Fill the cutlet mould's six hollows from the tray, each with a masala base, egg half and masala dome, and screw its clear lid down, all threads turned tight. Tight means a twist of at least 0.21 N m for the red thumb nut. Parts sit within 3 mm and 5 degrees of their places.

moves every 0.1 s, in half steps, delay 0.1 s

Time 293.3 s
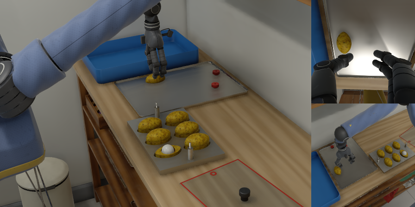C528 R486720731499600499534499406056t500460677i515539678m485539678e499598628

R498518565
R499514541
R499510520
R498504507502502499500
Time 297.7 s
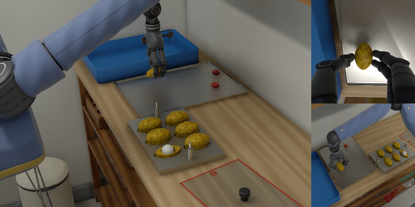C528 R487724740500600500531500405046t500466676i515534678m485535678e498601636

R505478403
R506482396498498501500
R504482395e519484406
R504482395e514484404
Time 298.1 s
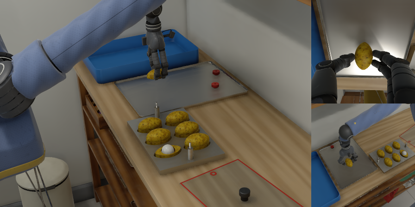C528 R489718717500600501532501405046t500466676i515534678m485535678e504595611

R504482395e512488401
R506482395498498501500e511492397
R505482393e508494396
R505486393e504498395
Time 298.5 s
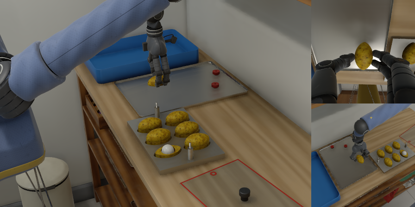C528 R490714693500600501533501405046t500466676i515534678m485535678e506593587

R506490395e500502397
R505494393e498506393
R503496393498498501500e494510393
R503498393e491514392
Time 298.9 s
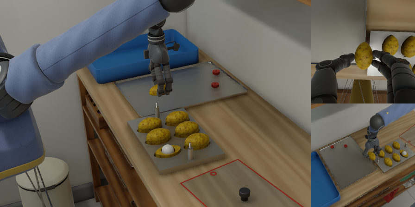C528 R492713670500600501533501406046t500466676i515534678m485535678e505593563

R505496393e487518391
R506496395e484522390
R506498395497498499500e480526390
R506498395e474528390
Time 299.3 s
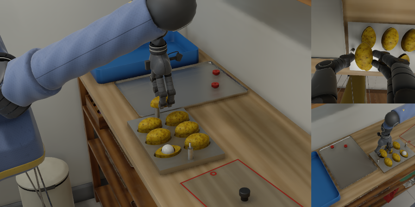C528 R493713649500600501534501406046t500466676i515534678m485535678e503596544

R506496395e468532388
R505496393e465540385
R506500395498498501500e462546388
R505510399e461552397
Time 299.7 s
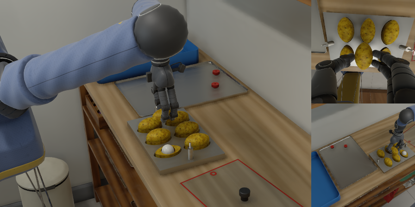C528 R495713625501600501535501406046t500466676i515534678m485535678e496603519

R503520411e465554413
R504528434
R503530458
R500522478
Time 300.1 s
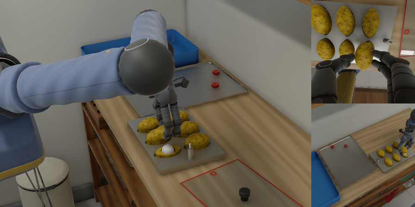C528 R496718605500600501535501406046t500466676i515534678m485535678e488616498

R498510490
R497502497
hold
R498498501
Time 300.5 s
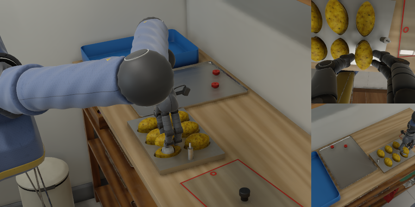C528 R496721602500600500535500406046t500466676i515534678m485535678e488618497

hold
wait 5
R497494503
hold
R498496501
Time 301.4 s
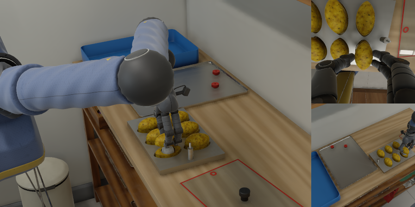C528 R497721603500600500535500406046t500466676i515534678m485535678e488617497

hold
R498500501
R494506502
R493516505
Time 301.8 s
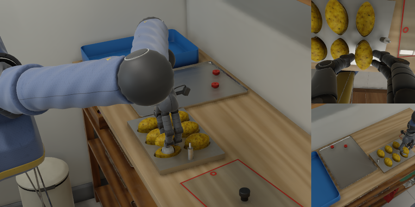C528 R497722603500600500535500406046t500466676i515534678m485535678e488618497

R495522504499502498500
R498522501
R498518501
R496514501
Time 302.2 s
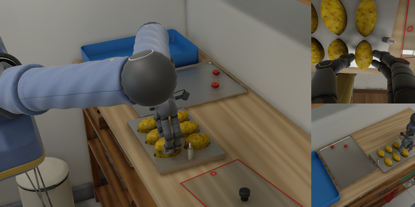C528 R496726603501600500535500406046t500466676i515534678m485535678e490619498

R496508501
hold
hold
hold
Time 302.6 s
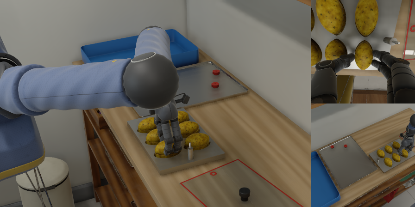C528 R496728603501600500535500406047t500465677i515535678m485535678e490620498

Rt500502500i500497500m500498500
Rt500501500i500499500m500499500
Rt500499500i500502500m500502500
Rt500498500i500503500m500503500
Rt500497500i500504500m500504500
Rt500496500m500502500
hold
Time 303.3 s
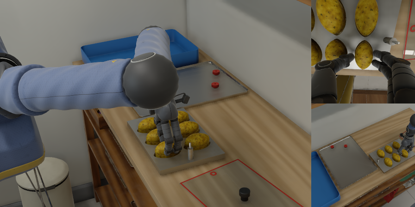C528 R496728603501600500535500406053t500462677i515538678m485538678e490620498

hold
R498492501
R498484501e493496492
R496472501e490490491
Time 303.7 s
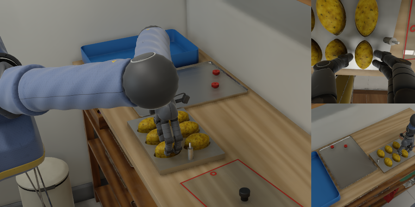C528 R496728603501600500535500406056t500460677i515539678m485538678e490619498

R496454501e487488490
R498442501e485486489
R498440501e486484491
R496450501e486482493
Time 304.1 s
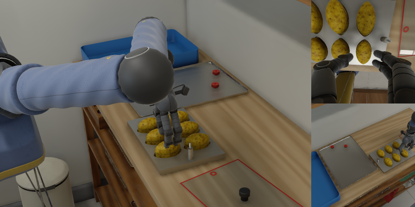C528 R496719603501600500535500406056t500460677i515539678m485538678e488616497

R496466501e488482496
R498480501e490486497
hold
hold
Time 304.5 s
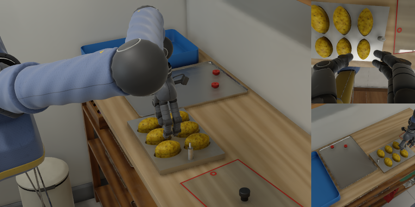C528 R496712603501600500535500406056t500460677i515539678m485538678e485611497

hold
hold
B501500499
B505497489
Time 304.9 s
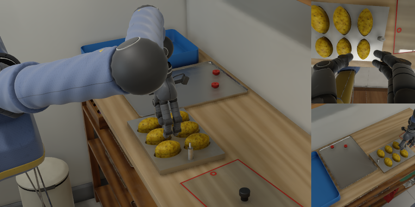C528 R496712603501600500534500406056t500460677i515539678m485538678e485611497

B511492472
B517488457
B520486451
B518487456
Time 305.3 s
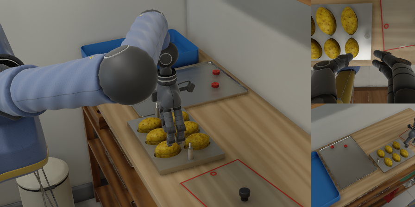C528 R501712584501600500524500403056t500460677i515539678m485538678e478611480

R495496504500500500500 B511492471
hold
hold
hold
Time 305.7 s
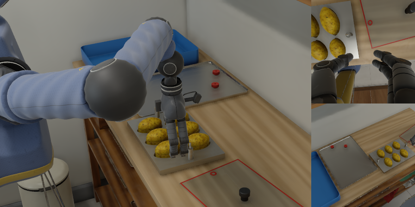C528 R502712576500600500518500402056t500460677i515539678m485538678e474611473

hold
R501500497
hold
hold
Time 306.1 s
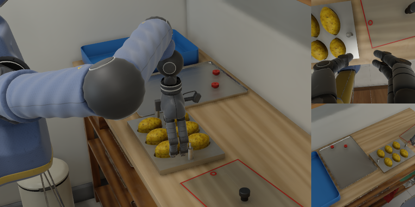C528 R502712576500600500519500402056t500460677i515539678m485538678e474611473

hold
hold
R498500501e500506494
Re502500495
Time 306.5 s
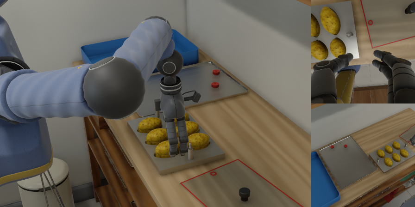C528 R502712576500600500519500402056t500460677i515539678m485538678e474611473

Re504494494
Re505490496
Re507488495
Re507486495
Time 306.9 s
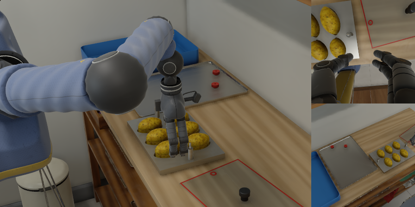C528 R502712576500600500519500402056t500460677i515539678m485538678e476607474

Re507484495
Re507486495
Re507486495
Re504490494
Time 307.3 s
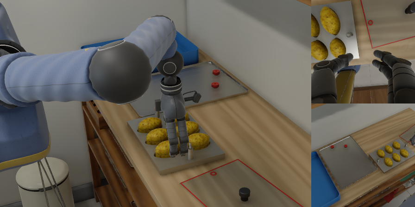C528 R502712576500600500519500402056t500460677i515539678m485538678e478602474

Re502492495
R496494501
Re497502493
R498496501
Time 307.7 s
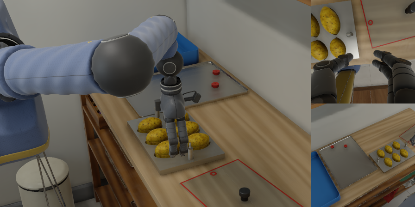C528 R502712576500600500519500402056t500460677i515539678m485538678e479600474

hold
hold
hold
R505496496500498500500t500505500i500494500m500495500
R515498490t500504500i500498500m500498500
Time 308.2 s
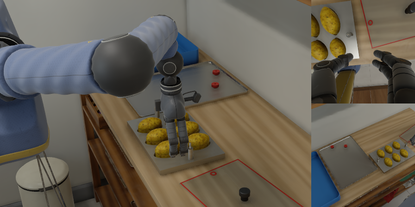C528 R502712576500600500519500402056t500460677i515539678m485538678e479600474

R531502479500494500500t500504499i500497499m500497499
R545504467500490500500t500503500i500496500m500497500
R562508456500486500500t500505500i500495500m500495500e486524480
R574512449497484499500i500495500e487520479
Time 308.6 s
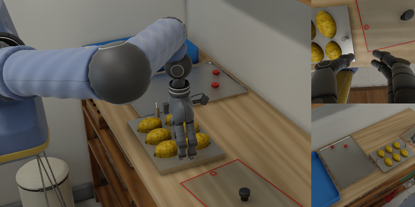C528 R511713570500600501525501403047t500465676i515534678m485534678e476604470

R579512445499482498500t500505500i500495500m500495500e490524485
R580514442499482498500t500502500i500498500m500499500e490522485
R580516442499482498500t500505499i500496499m500496499
R579516445499480496500t500501500i500499500m500499500
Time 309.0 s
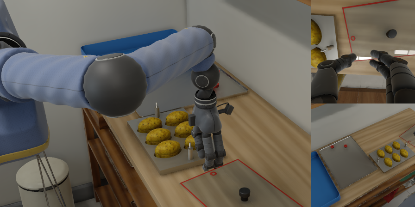C528 R527716559499600501536501407037t500470676i515529678m485530678e475607468

R576516448497482497500t500504499i500497499m500497499
R568516454497484499500t500499500i500500501m500499500
R552514464499488498500e505504502
R533514476499492496500t500498501m500500501
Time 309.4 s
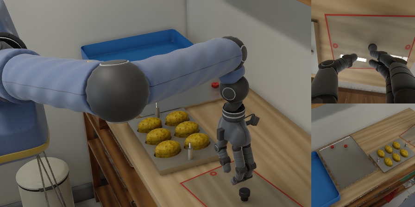C528 R545721547499600500549501413033t500472676i515528678m485528677e476610468

R517508489
R505504496i500500499
R500498500
R498498501
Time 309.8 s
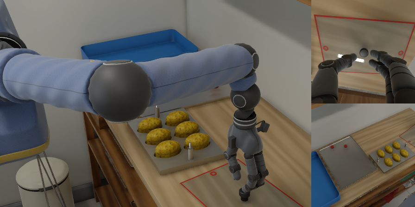C528 R549724544500600500551500414035t500471677i515528679m485528678e477610469

hold
hold
hold
R501506502
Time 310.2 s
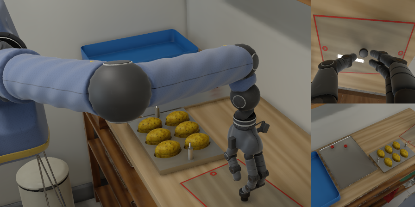C528 R549724544500600500551500414035t500471677i515528678m485528678e477610468

R501516504
R501528504
R501534502
R498530501
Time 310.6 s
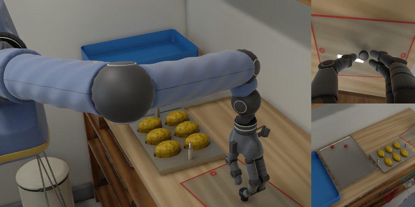C528 R550729544500600500551500414035t500471677i515528678m485528678e478611469

R498520501
hold
R496498501
R496496501
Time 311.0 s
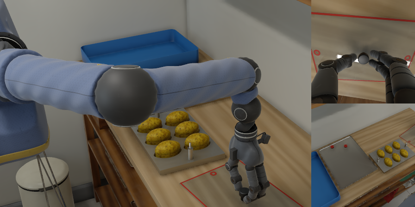C528 R550733544500600500551500414035t500471677i515528678m485528678e479613470

hold
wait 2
Rt500506500i500496501m500494500
hold
Ri500496500m500494500
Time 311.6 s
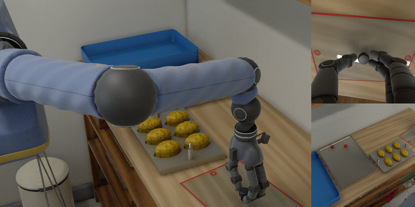C528 R550733544500600500551500414028t500475677i515526678m485524678e479613470

Rt500506500i500494500m500494500
Rt500501500i500494500m500499500
hold
Ri500494500
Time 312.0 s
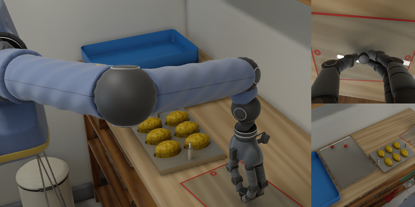C528 R550733544500600500551500414024t500475677i515520679m485523679e479613470

Rt500503499i500498499m500497499
Rt500512496i500493497m500490497
Rt500520492i500487494m500484494
Rm500485495
Rm500485495
R498490501t500519493
R498482501i500487496m500484495
R496462506t500520492i500486495m500483494
